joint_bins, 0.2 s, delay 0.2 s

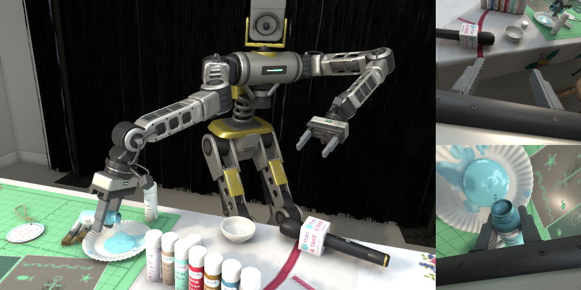R joints 83 24 101 51 90 57 -116, 417 -707 52, 9 -37 -93, 63 -70 34, 31. L joints 101 18 -121 101 -22 -7 -59, 465 -126 159, 28 -86 -42, -95 -31 0, 70. Torso joints 323. Camera 1096 -808 481, -81 47 -34, 49 87 3

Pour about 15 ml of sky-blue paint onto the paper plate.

137 143 139 122 137 142 119 63 128 128 128 128 128 128 128 162 128
